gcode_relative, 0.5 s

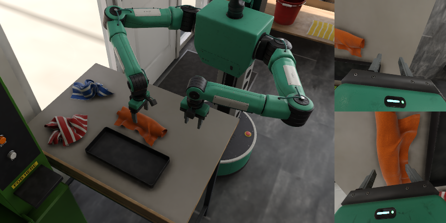R 596 -163 863, 0 -1 -100, 99 11 0, 86. L 563 111 960, 0 0 -100, -11 99 0, 50. Base. Camera 1279 500 1941, -54 -39 -75, -59 81 0

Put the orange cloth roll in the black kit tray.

T1 G91 G1 X-3.0 Y2.9 Z-38.0
